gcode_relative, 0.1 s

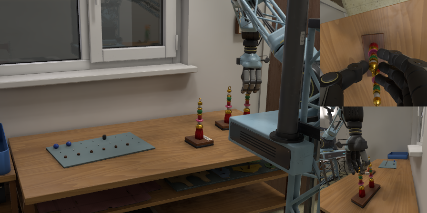R 744 -255 190, 0 0 -100, -96 27 0, 18, tips 0 -22 175, 30 15 177, 0 20 178, -30 14 176. Base. Camera -875 940 629, 88 -39 -26, -41 -91 0

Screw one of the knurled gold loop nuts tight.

G91 G1 X-0.1 Y-0.1 Z0.5 A0.0 B0.0 C0.0 S22.8
M100 (thumb) 0.0 -2.5 0.1
M100 (index) 0.0 3.2 0.5
M100 (middle) 0.0 3.1 -0.1
M100 (ring) 0.0 3.2 0.5
